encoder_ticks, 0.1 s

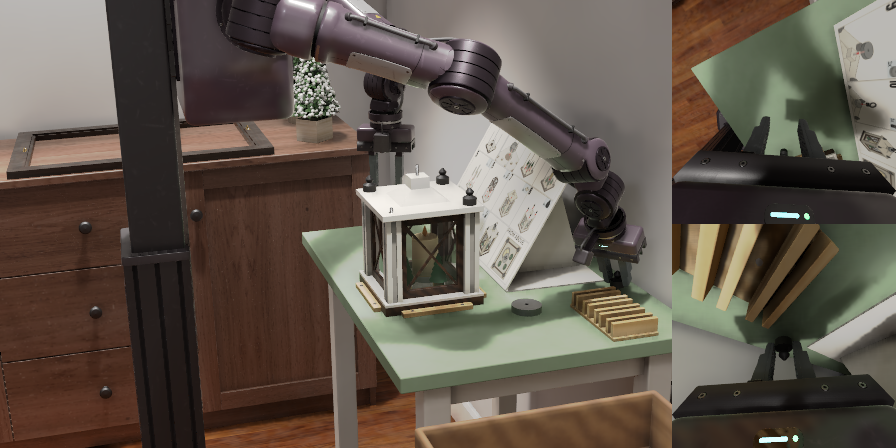R joints 73 18 -120 42 -22 16 89, 691 -150 30, 37 33 -87, -67 75 0, 23. L joints 99 53 -126 120 -62 -10 -145, 370 228 132, 0 0 -100, 89 -46 0, 38. Torso joints 814. Base. Camera -124 -1646 682, 19 93 -31, 98 -21 -4
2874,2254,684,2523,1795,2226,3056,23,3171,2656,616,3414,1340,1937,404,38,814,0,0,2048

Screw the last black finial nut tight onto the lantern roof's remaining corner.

2944,2318,666,2642,1778,2234,3027,0,3170,2656,616,3415,1340,1936,404,38,814,0,0,2048
